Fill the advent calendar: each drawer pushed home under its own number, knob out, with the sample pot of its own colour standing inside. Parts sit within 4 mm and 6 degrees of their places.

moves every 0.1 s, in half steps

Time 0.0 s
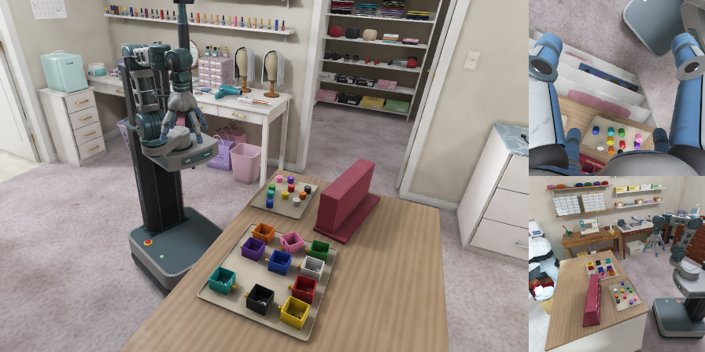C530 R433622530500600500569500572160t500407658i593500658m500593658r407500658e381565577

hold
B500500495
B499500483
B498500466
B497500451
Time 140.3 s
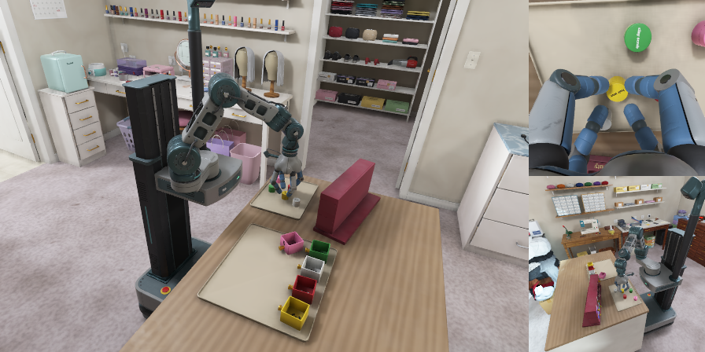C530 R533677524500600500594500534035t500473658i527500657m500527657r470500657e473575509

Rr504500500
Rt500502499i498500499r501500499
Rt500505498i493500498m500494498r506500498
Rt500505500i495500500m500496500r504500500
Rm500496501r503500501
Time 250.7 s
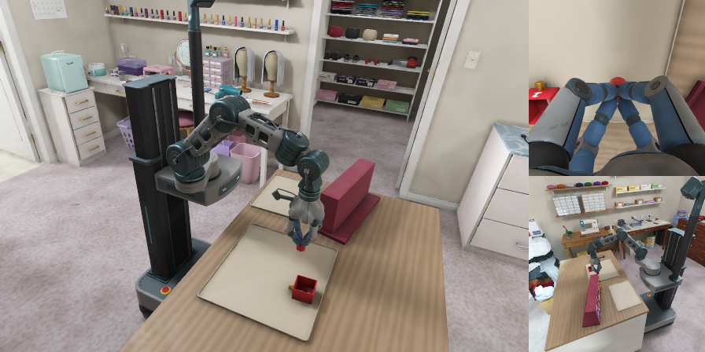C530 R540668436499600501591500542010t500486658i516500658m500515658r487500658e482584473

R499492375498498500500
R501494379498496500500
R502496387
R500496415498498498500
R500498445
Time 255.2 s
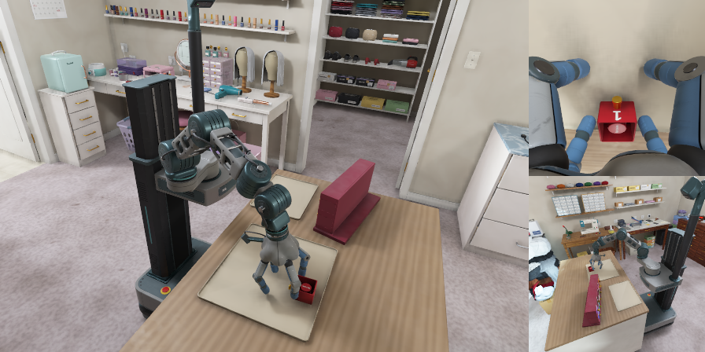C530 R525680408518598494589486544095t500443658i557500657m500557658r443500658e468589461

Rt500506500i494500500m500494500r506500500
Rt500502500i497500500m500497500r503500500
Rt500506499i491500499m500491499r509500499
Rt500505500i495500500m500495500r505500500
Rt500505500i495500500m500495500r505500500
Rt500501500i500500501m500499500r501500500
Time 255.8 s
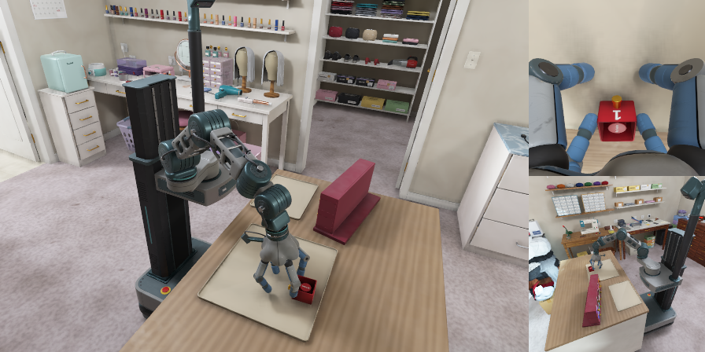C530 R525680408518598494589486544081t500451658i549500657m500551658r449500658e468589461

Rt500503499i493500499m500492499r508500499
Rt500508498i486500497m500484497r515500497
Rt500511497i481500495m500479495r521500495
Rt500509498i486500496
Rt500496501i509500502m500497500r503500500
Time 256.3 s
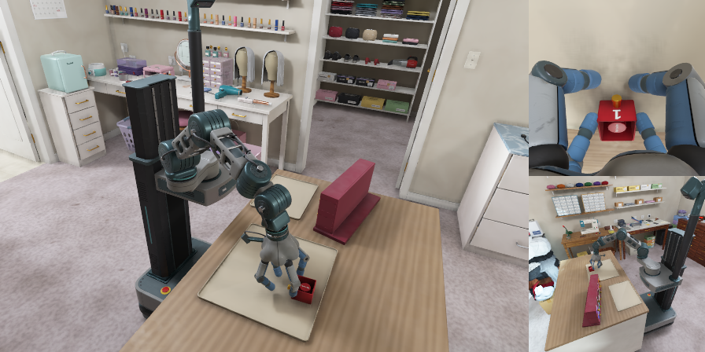C530 R525680408518598494589486544068t500462655i532500653m500549657r451500657e468589461

hold
Rt500493502m500496500r504500500
Rm500494500r506500500
hold
Rm500493500r507500500
R502494500500498498500m500492499r508500499
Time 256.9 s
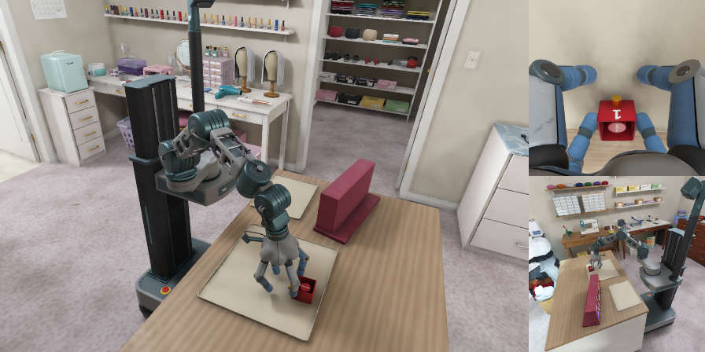C530 R525679408518598494589486544077t500454657i546500657m500550658r450500658e468589461

R502484500497498492500
R502466498497500490500m500491498r509500498
R500448500497500494500m500490498
R500448500r510500498
R502460500m500489498r511500498
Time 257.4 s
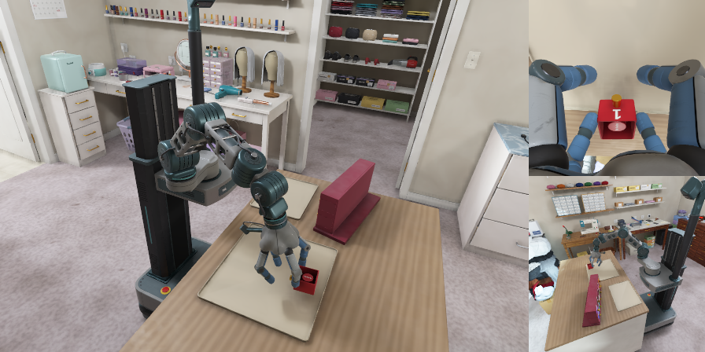C530 R526669408523597492588483544076t500454657i546500657m500549658r450500658e465585463

R500476500
Rm500488498r512500498
hold
Rm500487497r513500497
hold
R500498502t500498500i502500500m500488497r512500497e496506501
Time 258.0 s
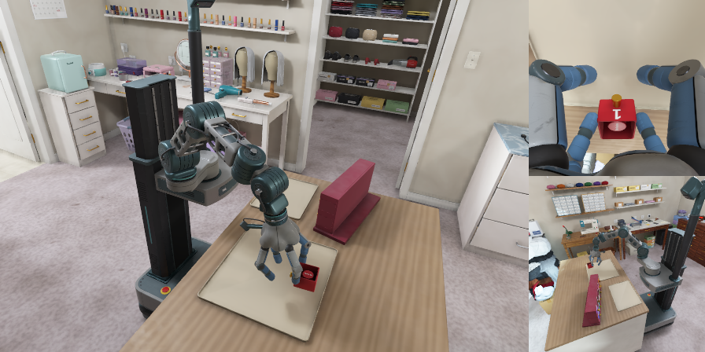C530 R526667408523597492588483545076t500454657i546500657m500549658r451500658e464584464

R502498516
R503496536500502498500
R506492572500504498500r512500498
R506490600500506500500
R506488616500508500500
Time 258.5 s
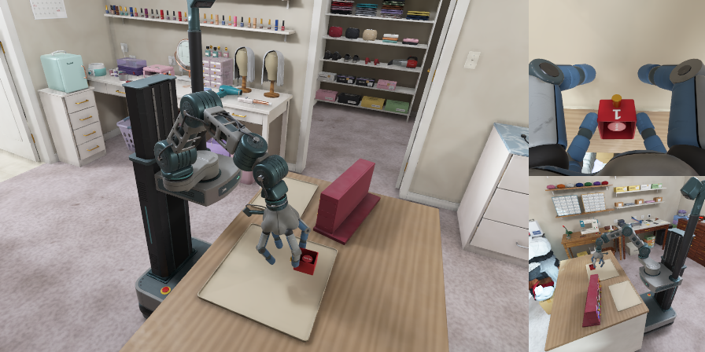C530 R527666425523597491589483542078t500452657i548500657m500549658r451500657e461579472

R507488622500508500500m500487497
R507488624500508500500
R507488624502508500500r513500497
R507488622502508500500
R509488622502508502500
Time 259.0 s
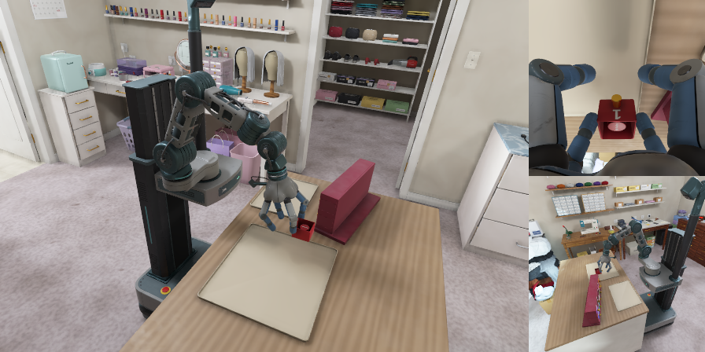C530 R529663457523597489592482534078t500452657i548500657m500549657r451500657e454570490

R509488624500508502500m500487498r514500498
R509488624500508500500e484492543
R507488624502506500500
R507488624502506500500
R517488619502508500500m500486497
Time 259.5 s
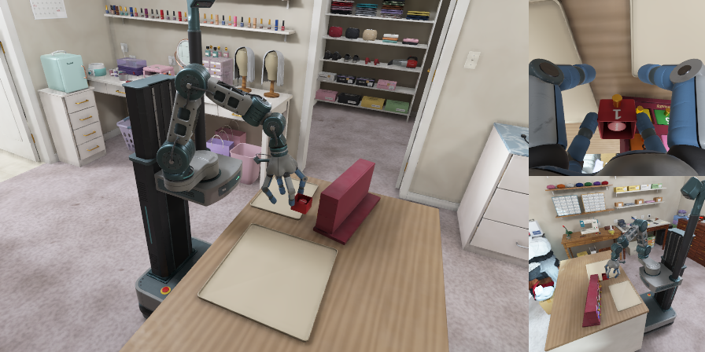C530 R531660490522597487594482528078t500452657i548500657m500549658r451500658e451567500

R524488614500508500500
R537488604500508500500r514500497
R554488596500506500500m500485497
R572488583502506500500
R585486571502508500500e585524533
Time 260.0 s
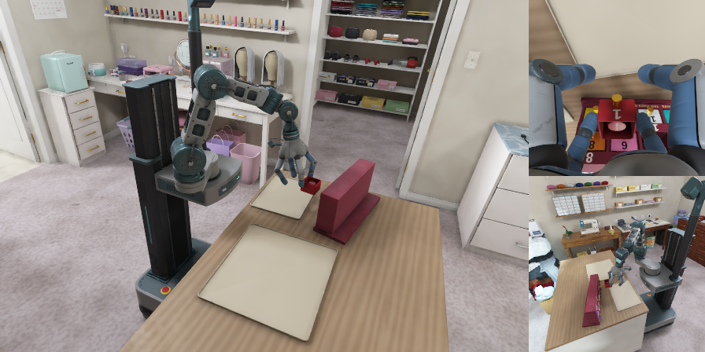C530 R544656515521597486596482520078t500452657i548500657m500549657r451500658e463568506

R595486559500508500500
R594486554500506500500
R576490540500504498500
R550494523500504498500m500484497
R521496509
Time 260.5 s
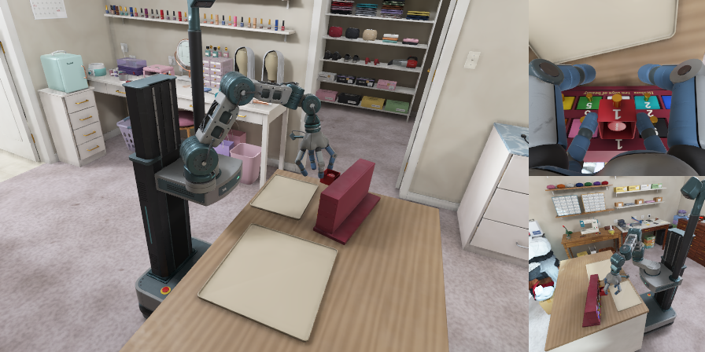C530 R563653526520597485597482515078t500452657i548500657m500549657r451500658e483574514

R506498503
hold
hold
Rm500484497r515500496
R500502498
R502504498498500498500
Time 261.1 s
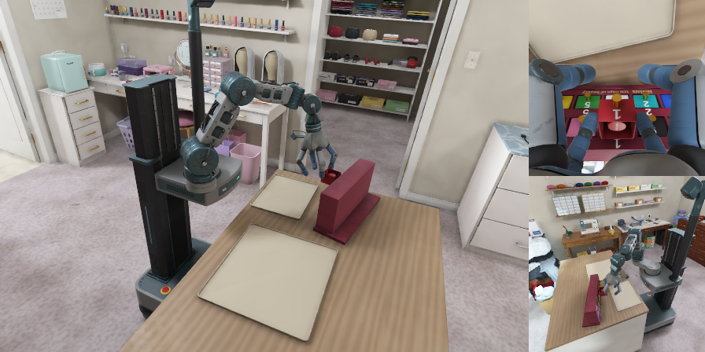C530 R563653526521597485597482515078t500452657i548500657m500549657r451500657e484574514

R503510495495500495500m500483497
R505516493493500493500
R507516491495500493500
R509512493
R507508495498500498500
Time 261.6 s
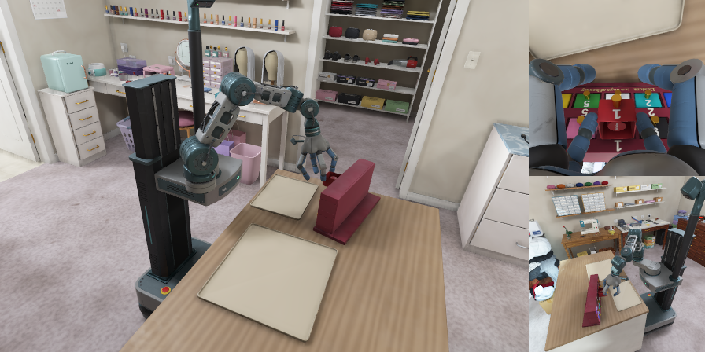C530 R565657524525595481596478516078t500452657i548500657m500549658r451500657e484575515

R507506495r516500497
R507504495500500502500
R509498493503500504500
R511494490505500505500
R515490490507500507500
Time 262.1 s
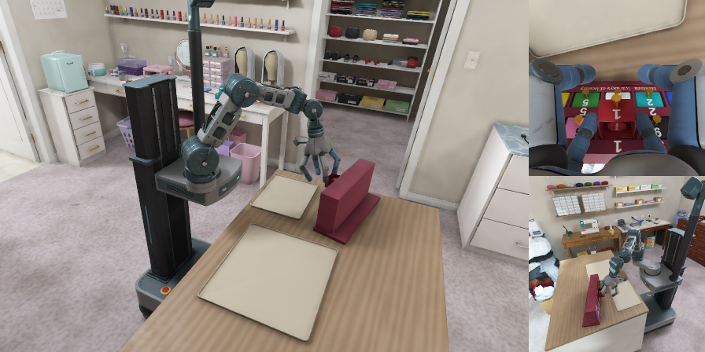C530 R567657523523596482597480516077t500452657i548500657m500549658r451500657e487576515

R518492485505500505500
R522496483503500504500
R522500485m500483496r517500497
R515500490
R509500493
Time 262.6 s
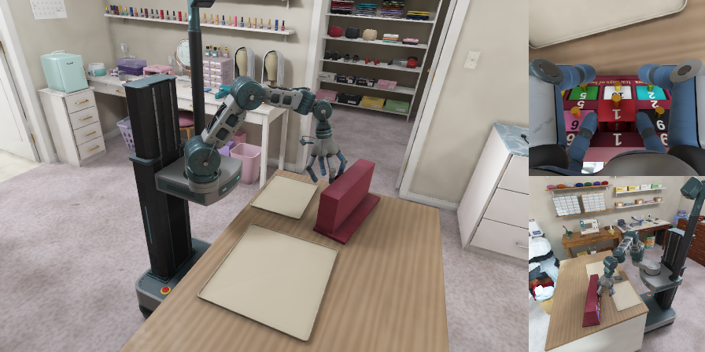C530 R572656519520597485597483515077t500452657i548500657m500549658r451500657e492577513

hold
hold
hold
Rt500496500i504500500m500486497r514500497
Rt500488500i512500500m500495498r505500498
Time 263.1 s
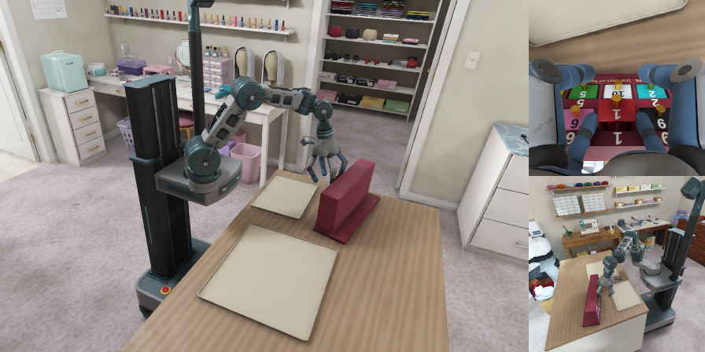C530 R572656519520597485597483515078t500451657i548500657m500549658r451500658e492577513

Rm500497498r503500498
Rm500499499r501500499
Rm500500499r500500499
Rm500502500r499500500
Rm500503500r497500500
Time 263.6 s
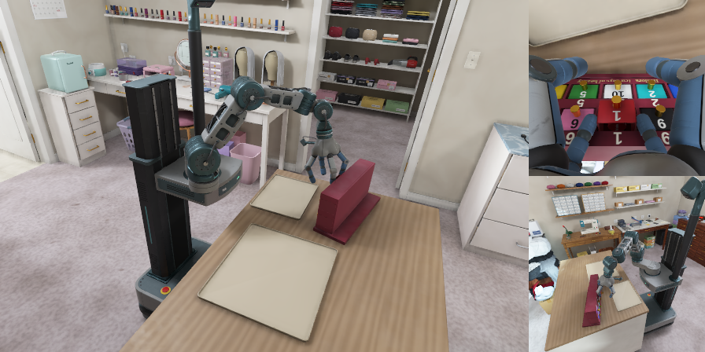C530 R572656519520597485597483515092t500440657i559500657m500552657r448500657e492577513

Rm500504500r496500500
Rm500505500r495500501
Rm500506501r494500501
hold
hold
Rm500502500
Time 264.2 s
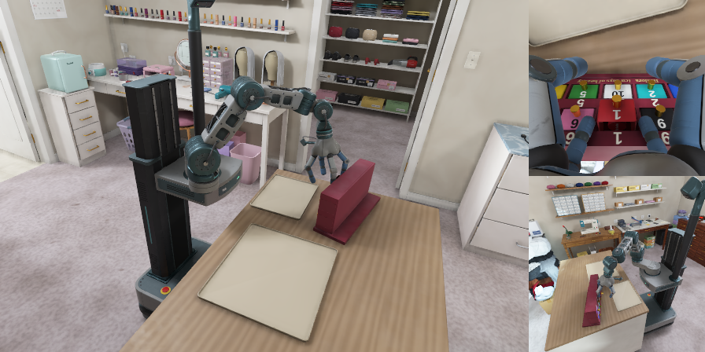C530 R572656519520597485597483515100t500440657i559500657m500559658r441500658e492577513

Rr499500500
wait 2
R489500508
R478500515
R464504515497502496500
R454512506497504494500
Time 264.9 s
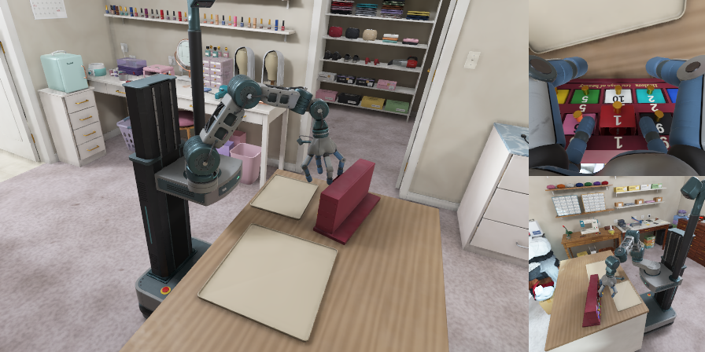C530 R568657521521597484597482515100t500440657i559500657m500560657r441500658e488576513

R449522493495508493500
R451528483493510491500
R471524478493508493500e468502500
R491516479495504495500
R513510478
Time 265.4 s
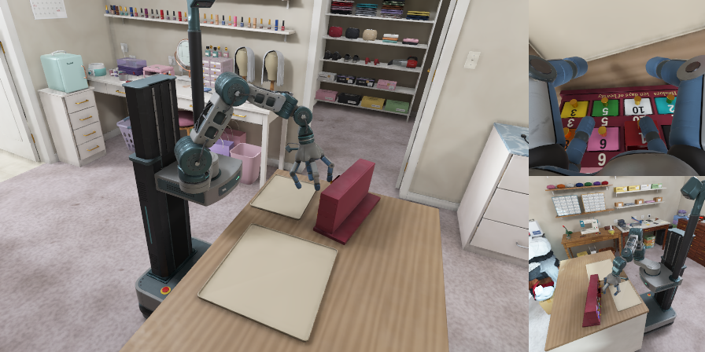C530 R559662517526594478596476510100t500440657i559500657m500560657r441500658e479575513

R525510478
R526508480
R518506487
R509500495
hold
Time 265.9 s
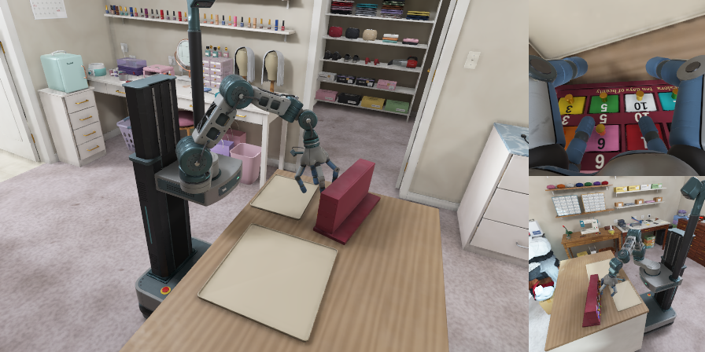C530 R564664513526594478596475510098t500440657i559500657m500558657r441500658e483576512

hold
Rm500503500
hold
R497496506t500489500i511500500m500517500r488500500
R491488521498500498500t500477501i523500501m500532499r476500500
R496476547495498493500t500470500i527500501m500540497r472500500
R512460571490496485500i524500500m500534495r477500499
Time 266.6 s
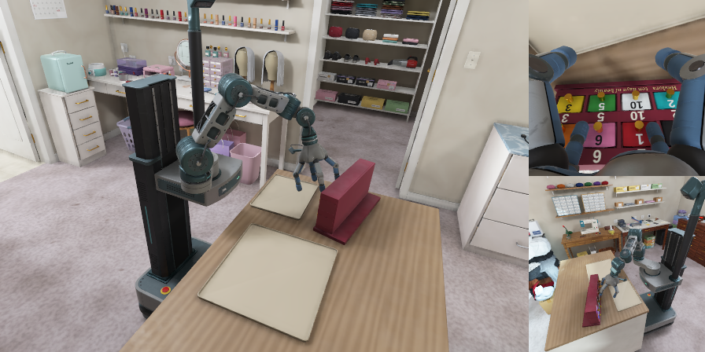C530 R563661518529593476596473511145t500419658i578500659m500583658r422500658e482575514

R524452584485494482500i514500499m500512499r486500499
R528448587483492480500m500499501
R525456575486492484500m500494503r498500500
R517470552488496489500m500495502
R510484529493498493500
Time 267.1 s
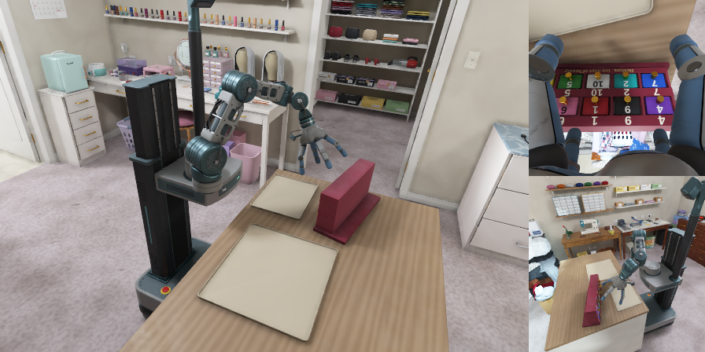C530 R569650537543584468590462521160t500408657i591500658m500593657r408500657e485575526

R504494512
hold
hold
R486500504498500498500
R469500508
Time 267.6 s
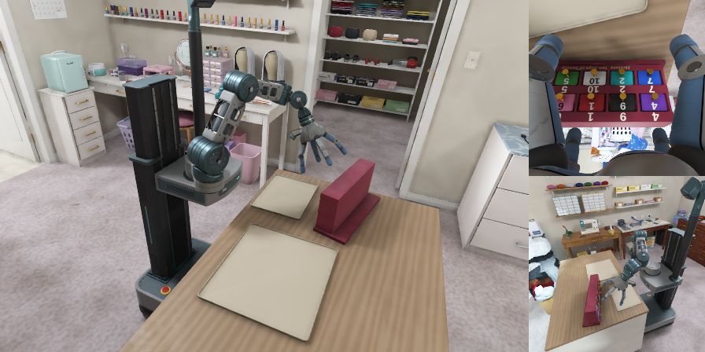C530 R569649538545583467589460522160t500408657i591500658m500592658r408500657e485575527

R439500514495500495500
R418502519495500493500e454474492
R403502526493498493500e460468489
R401502528493500493500e471470492
R401502526493500493500e479478497
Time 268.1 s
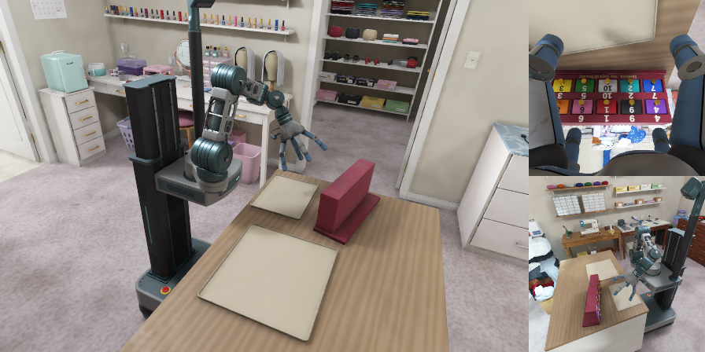C530 R548649544551578463586455525160t500408657i591500658m500592658r408500657e475569525

R406502523493500493500e490484499
R430502518e501490504
R455502512496502499500e507494505
R477502505
hold
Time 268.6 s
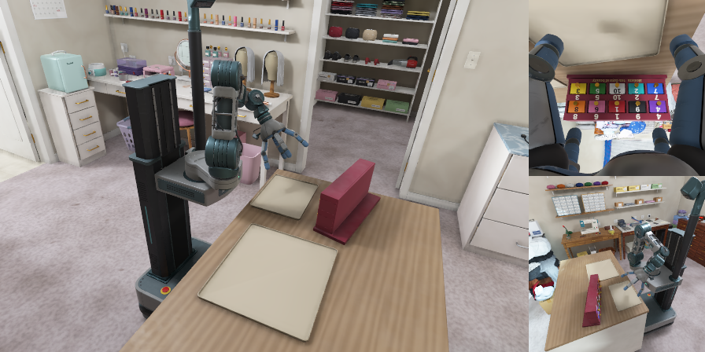C530 R532649548555574461584452526160t500408657i591500658m500592658r408500657e474566525

hold
hold
hold
R508498485500496500500
R519496465500494500500e502490459
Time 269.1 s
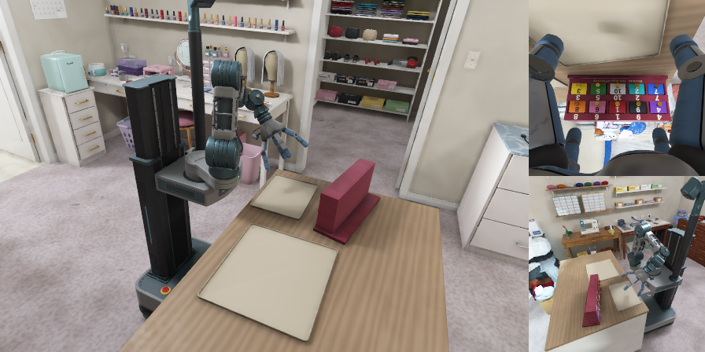C530 R532649547554574460584453527160t500408657i591500658m500592658r408500657e474566524

R535494433500488502500e496488430
R550492408500484502500e473490411
R555490389502482500500e451494408
R559490385502480500500e438498420
R559490387500480500500e431500443
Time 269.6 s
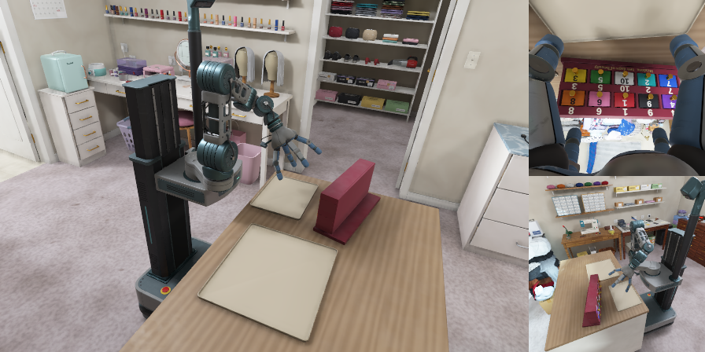C530 R545648523558575469580454538160t500408657i591500658m500592658r408500657e466564504

R554488394500480498500e437500470
R541488420499486496500
R527492448502490498500
R515498476
R505498489500498498500
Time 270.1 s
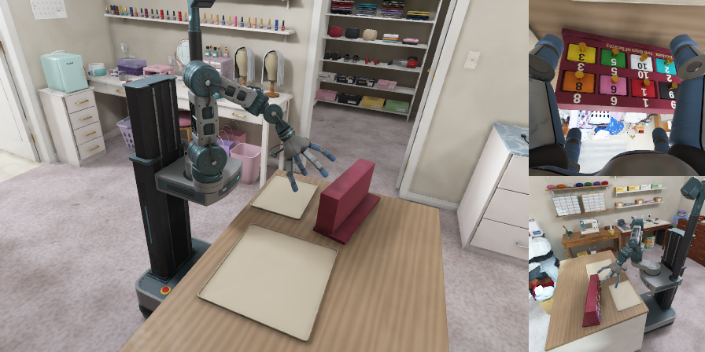C530 R555646505562575476575453547160t500408657i591500658m500592658r408500657e457564500

hold
R500500502
hold
hold
hold
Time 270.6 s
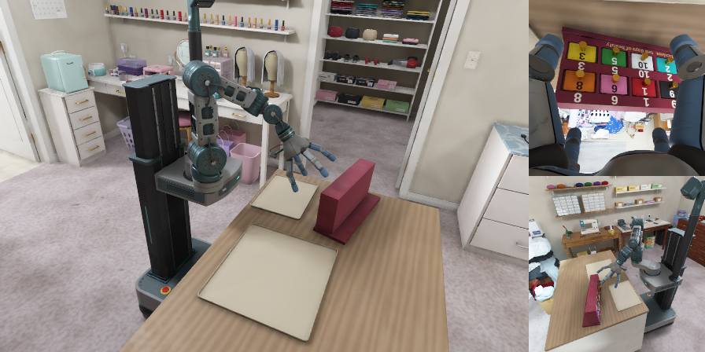C530 R555646505562574476574453547160t500408657i591500658m500592658r408500657e456564500

hold
hold
hold
hold
hold
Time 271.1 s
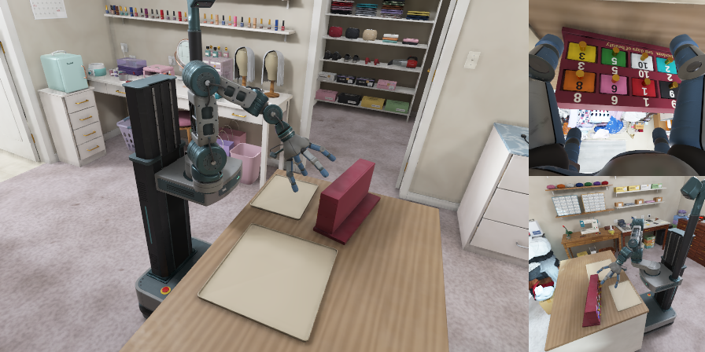C530 R555646505562574476574453547160t500408657i591500658m500592658r408500657e456564500

done
